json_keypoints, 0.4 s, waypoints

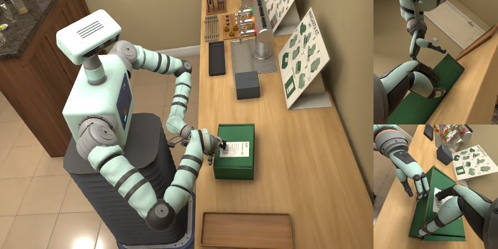R 411 -94 88, -3 -6 -100, 53 85 -6, 81, tips 12 -8 104, 18 87 105, 5 85 106. L 381 -49 40, 53 -40 -74, -59 45 -67, 17, tips 13 -24 104, 18 -55 105, 4 -53 105. Base. Camera 511 -917 1116, -16 69 -71, 98 4 -18
{"right": {"points": [415.0, -87.3, 207.8, 384.6, -136.5, 91.3, 437.8, -51.4, 84.9], "thumb": [12.3, -8.4, 103.8], "index": [18.0, 87.5, 104.8], "middle": [5.0, 85.1, 105.7]}, "left": {"points": [316.5, -1.0, 128.9, 369.5, -40.9, 27.1, 391.7, -57.6, 52.1], "thumb": [13.2, -23.8, 104.5], "index": [17.8, -54.6, 105.4], "middle": [3.8, -53.1, 104.6]}, "base": [0.0, 0.0, 0.000]}

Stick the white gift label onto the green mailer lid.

{"right": {"points": [416.3, -93.6, 235.2, 384.2, -143.7, 119.5, 437.5, -58.7, 111.7], "thumb": [12.3, -8.5, 103.7], "index": [17.9, 87.0, 104.3], "middle": [4.7, 85.5, 106.1]}, "left": {"points": [312.4, 5.0, 132.5, 354.5, -27.7, 19.6, 395.7, -59.4, 65.3], "thumb": [12.8, -9.4, 104.5], "index": [17.8, -69.1, 105.4], "middle": [2.5, -78.4, 104.8]}, "base": [0.1, 0.0, 0.000]}
